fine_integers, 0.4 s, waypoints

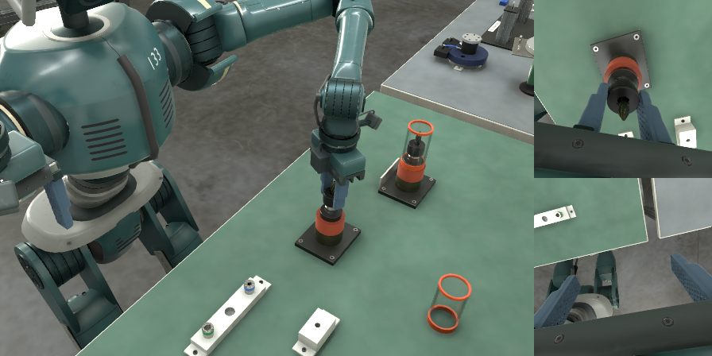R 257 -282 343, 0 0 -100, 0 -100 0, 110. L 376 221 121, 0 0 -100, 88 -47 0, 34. Base. Camera 707 -419 767, -46 61 -65, 80 60 0
25719,-28154,34277,-31407,-1,1,11000,37623,22105,12109,-26947,-16096,-35,3447,0,0,0

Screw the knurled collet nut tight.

25732,-28195,34292,-31406,-2,5,11000,37630,22105,12114,-31296,-2558,-25,2018,3,-2,-1
